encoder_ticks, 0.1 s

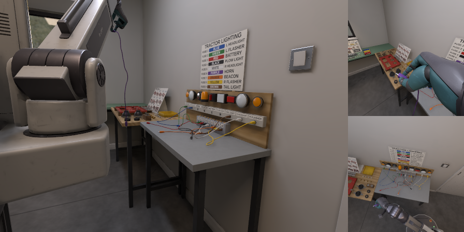R joints -59 133 145 2 -77 46, 341 569 1388, -19 59 -78, 90 42 11, 0, tips 19 38 122, 17 60 122, 7 33 70, -8 29 65, -17 31 57. Torso joints 598. Base. Camera 29 -493 1074, 56 81 -17, 82 -57 2
1379,3561,145,2076,1169,2568,0,19,38,122,17,60,122,7,33,70,-8,29,65,-17,31,57,598,0,0,2048

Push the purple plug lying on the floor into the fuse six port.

1378,3556,141,2075,1174,2569,0,20,53,116,19,45,117,7,33,70,-8,29,63,-16,31,58,621,0,0,2048
